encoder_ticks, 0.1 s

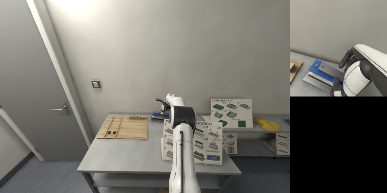R joints 25 43 69 4 37 -10, 810 -279 105, 8 20 -98, 87 -49 -3, 20, tips 24 38 155, 24 96 157, 9 62 105, -14 57 94, -30 56 84. Torso joints 510. Base. Camera 31 130 756, 85 -24 -46, -27 -96 0
2333,2539,2837,2097,2467,1933,20,24,38,155,24,96,157,9,62,105,-14,57,94,-30,56,84,510,0,0,2048

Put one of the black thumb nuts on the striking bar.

2323,2517,2853,2087,2474,1942,20,25,37,155,24,96,156,9,62,105,-14,57,94,-30,55,84,510,0,0,2048
